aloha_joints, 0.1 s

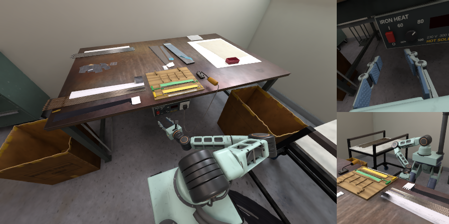R joints 88 104 40 134 -40 -45 100, 487 -12 648, 91 22 -35, 24 -97 0, 60. Torso joints 236. Base. Head -18 50. Camera -7 111 1368, 61 -20 -77, -31 -95 0
[1.537, 1.815, 0.698, 2.338, -0.698, -0.787, 1.750, 0.43, 0.236, 0.000, 0.000, 0.000, -0.315, 0.872]

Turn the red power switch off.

[1.553, 1.809, 0.686, 2.350, -0.711, -0.784, 1.752, 0.44, 0.236, 0.000, 0.000, 0.000, -0.314, 0.872]
